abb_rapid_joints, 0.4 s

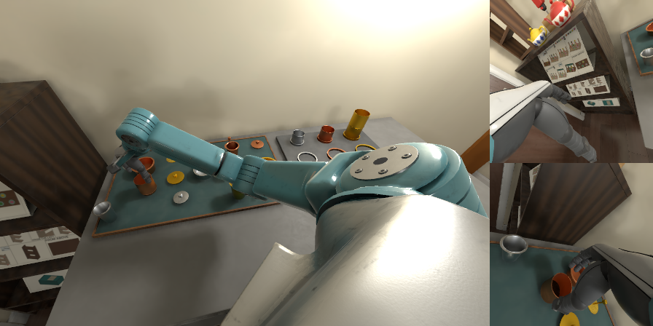R joints 53 17 -30 88 21 -85 24, 627 -168 895, 0 0 -100, 100 8 0, 70, tips 15 4 125, 21 88 126, 4 89 125. L joints 117 61 -103 120 66 -70 64, 516 257 1015, 0 0 -100, -100 0 0, 96, tips 15 12 123, 21 -106 124, 4 -106 125. Torso joints 272. Base. Head -52 45. Camera 132 -64 1329, 44 -55 -71, -79 -62 0
T_ROB_R: MoveAbsJ [53.1,16.9,-30.0,88.1,20.8,-84.6,24.2], vmax, fine, tool0;
T_ROB_R: g_MoveTo 69.5;
T_ROB_R: Set_thumb [15.0,4.3,124.5];
T_ROB_R: Set_index [21.0,88.5,125.5];
T_ROB_R: Set_middle [4.3,89.3,125.5];
T_ROB_L: MoveAbsJ [116.7,61.5,-103.1,120.2,65.7,-69.5,64.3], vmax, fine, tool0;
T_ROB_L: g_MoveTo 96.0;
T_ROB_L: Set_thumb [15.2,12.0,123.1];
T_ROB_L: Set_index [21.2,-105.7,124.2];
T_ROB_L: Set_middle [4.1,-106.2,125.3];
Set_torso [271.6];
Set_base [0.0,0.0,0.0];
Set_head [-51.8,45.1];

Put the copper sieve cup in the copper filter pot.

T_ROB_R: MoveAbsJ [51.2,16.8,-30.5,86.7,19.9,-81.8,24.0], vmax, fine, tool0;
T_ROB_R: g_MoveTo 58.6;
T_ROB_R: Set_thumb [15.1,10.4,124.5];
T_ROB_R: Set_index [21.0,82.8,125.5];
T_ROB_R: Set_middle [4.4,82.2,125.5];
Set_head [-51.7,45.1];
